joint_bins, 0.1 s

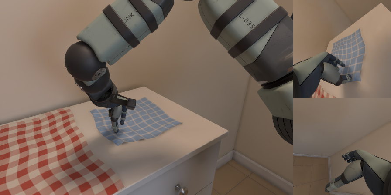R joints 147 -14 50 60 57 -38 -11, 559 50 1211, 0 0 -100, 100 0 0, 81, tips 13 -10 103, 18 89 104, 3 90 105, -11 90 102. L joints 155 37 -88 103 -68 -20 -58, 258 575 998, 0 1 -100, -99 11 0, 16, tips 12 -19 104, 13 -60 106, 6 -37 62, -9 -34 55. Torso joints 733. Camera -224 427 1317, 90 13 -42, 15 -99 1

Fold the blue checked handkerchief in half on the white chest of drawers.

128 128 128 128 128 128 128 255 128 128 128 128 128 128 128 128 128 128 128 128 128 128 128 128 128 128 128 49 128 128 128 128 128 128 128 128 128 128 128 128 128
